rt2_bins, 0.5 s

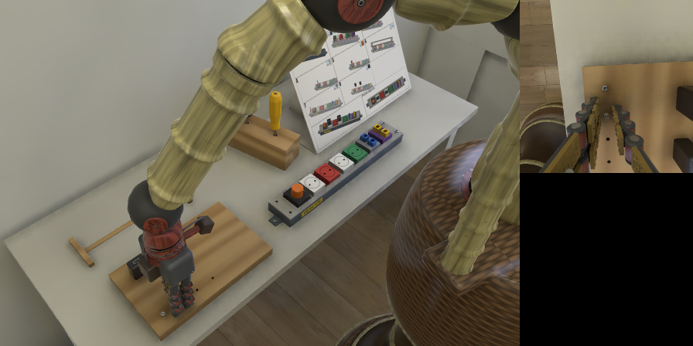R 225 577 42, 0 0 -100, 96 28 0, 17. Base. Camera -268 649 879, 62 -31 -72, -44 -90 0

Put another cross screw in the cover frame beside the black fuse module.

0 128 128 128 128 129 128 254 128 128 128
